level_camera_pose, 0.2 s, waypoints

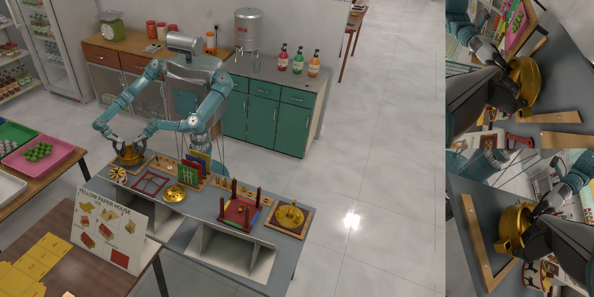R -667 1337 1550, 0 93 -37, 100 0 -1, 2, tips 12 37 124, 17 52 125, 4 56 125. L -534 1336 1550, 0 93 -37, 100 0 0, 2, tips 13 -38 123, 17 -52 125, 4 -58 124. Base. Camera 1404, 0 64 77, 100 1 0
R333834637500593463600500499002t500500500i500500500m500500500 L367834637500593463600500500002t500500500i500500500m500500500 B500500500

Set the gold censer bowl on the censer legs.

R336817636500593463600500500000t508523491i502485493m500492496 L369817636500593462600500500000t504480491i502515493m500506497 B500499500
